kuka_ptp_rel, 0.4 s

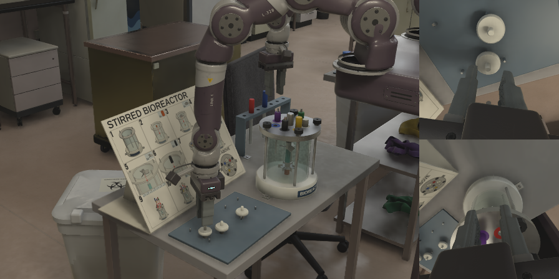R joints -21 39 29 86 1 26 46, 441 -38 271, -1 1 -100, -44 -90 0, 27. L joints 39 68 36 72 1 4 -160, 333 411 71, 1 1 -100, -86 51 0, 29. Torso joints 931. Base. Camera -426 1274 782, 60 -69 -40, -76 -65 0

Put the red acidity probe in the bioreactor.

R: PTP_REL {A1 8.05, A2 13.07, A3 -7.10, A4 -15.78, A5 0.01, A6 9.93, A7 -24.09}
L: PTP_REL {A1 0.05, A2 -0.03, A3 0.02, A4 0.03, A5 0.13, A6 -0.03, A7 -0.17}
